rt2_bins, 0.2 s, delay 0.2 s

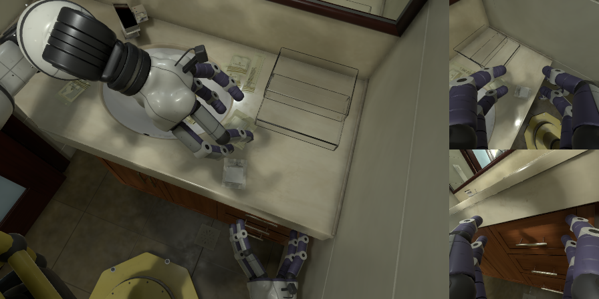R 592 -180 673, 73 68 -7, 62 -70 -35, 202, tips 29 -117 235, 29 116 235, -29 116 235, -29 -116 235. L 629 47 1093, 50 -50 -70, -62 -77 11, 88, tips 29 57 235, 29 -57 234, -29 -57 234, -29 57 234. Camera 363 -166 1682, 31 27 -91, 68 -73 2

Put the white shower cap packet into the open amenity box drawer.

0 128 128 128 128 128 128 0 128 128 128 128 128 128 128 128 128 128 128 128 127 121 95 130 123 123 143 128 128 128 128 128 128 128 128 128 128 128 128
